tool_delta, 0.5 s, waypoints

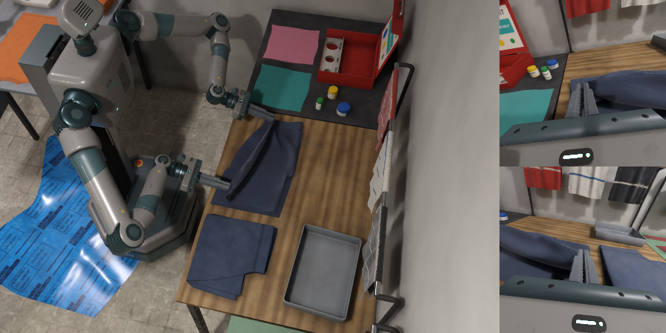R -125 1534 903, 94 26 -21, -22 0 -98, 2. L 57 1553 1254, 91 36 -21, -22 0 -97, 6. Base. Camera 2436, -2 84 54, 100 2 0

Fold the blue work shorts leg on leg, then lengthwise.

R477500487500494500498 L487501495501495500501 B500500500
